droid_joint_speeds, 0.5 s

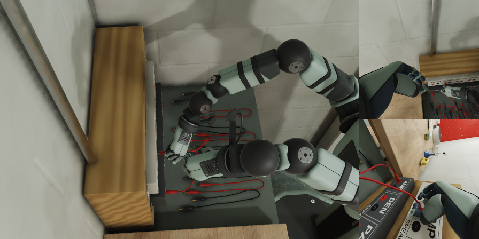R joints 135 9 5 82 -28 -17 -82, 650 -125 274, 56 -7 -83, 14 99 0, 4, tips 15 27 89, 15 51 90, 5 36 61, -8 34 55. L joints 154 -1 33 49 30 -63 29, 585 27 587, 4 -61 -79, -92 -33 20, 9, tips 13 -29 105, 18 -50 105, 3 -50 105, -10 -51 102. Torso joints 751. Base. Camera 639 380 1363, -2 -50 -87, -100 6 -1

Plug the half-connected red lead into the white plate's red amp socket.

[-0.01, 0.00, 0.00, 0.00, 0.00, 0.00, 0.00, 1.00, 0.000, 0.007, 0.001, 0.000, -0.009, 0.002, 0.000, 0.000, 0.000, 0.000, 0.000, 0.002, 0.00, 0.00, 0.00, 0.00, 0.00, 0.00, 0.00, 0.89, 0.000, 0.000, 0.000, 0.000, 0.000, 0.000, 0.000, 0.000, 0.000, 0.000, 0.000, 0.000, 0.000, 0.000, 0.000, 0.000]
